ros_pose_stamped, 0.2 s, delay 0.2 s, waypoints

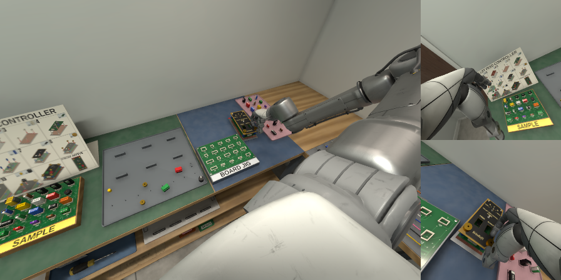R 423 -616 60, 0 -1 -100, 94 -34 1, 14, tips 16 29 122, 18 72 124, 7 47 80, -11 43 71. L 580 345 417, 0 0 -100, -100 0 0, 104, tips 9 10 133, 25 -112 135, 6 -113 135, -11 -113 131. Base. Head -39 48. Camera 115 -50 639, 51 -42 -75, -63 -77 0
right_pose: {position: {x: 0.4227, y: -0.6165, z: 0.0601}, orientation: {x: 0.819, y: 0.574, z: -0.001, w: 0.005}}
right_gripper: {position: 0.0144}
right_thumb: {thumb_x: 0.0162, thumb_y: 0.0291, thumb_z: 0.1220}
right_index: {index_x: 0.0176, index_y: 0.0720, index_z: 0.1236}
right_middle: {middle_x: 0.0071, middle_y: 0.0473, middle_z: 0.0797}
right_ring: {ring_x: -0.0106, ring_y: 0.0434, ring_z: 0.0712}
left_pose: {position: {x: 0.5796, y: 0.3448, z: 0.4171}, orientation: {x: 0.707, y: -0.707, z: -0.001, w: 0.002}}
left_gripper: {position: 0.1037}
left_thumb: {thumb_x: 0.0088, thumb_y: 0.0099, thumb_z: 0.1331}
left_index: {index_x: 0.0249, index_y: -0.1125, index_z: 0.1348}
left_middle: {middle_x: 0.0065, middle_y: -0.1126, middle_z: 0.1353}
left_ring: {ring_x: -0.0114, ring_y: -0.1133, ring_z: 0.1313}
base: {forward: 0.0000, left: 0.0000, turn_left: 0.000}
head: {pan: -0.686, tilt: 0.844}

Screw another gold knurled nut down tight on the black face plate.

right_pose: {position: {x: 0.4197, y: -0.6184, z: 0.0586}, orientation: {x: 0.490, y: 0.872, z: 0.001, w: -0.003}}
right_gripper: {position: 0.0150}
right_thumb: {thumb_x: 0.0159, thumb_y: 0.0286, thumb_z: 0.1220}
right_index: {index_x: 0.0172, index_y: 0.0719, index_z: 0.1236}
right_middle: {middle_x: 0.0071, middle_y: 0.0475, middle_z: 0.0798}
right_ring: {ring_x: -0.0106, ring_y: 0.0435, ring_z: 0.0708}
left_pose: {position: {x: 0.5795, y: 0.3446, z: 0.4173}, orientation: {x: 0.707, y: -0.707, z: 0.000, w: 0.001}}
base: {forward: -0.0001, left: 0.0009, turn_left: 0.000}
head: {pan: -0.684, tilt: 0.844}
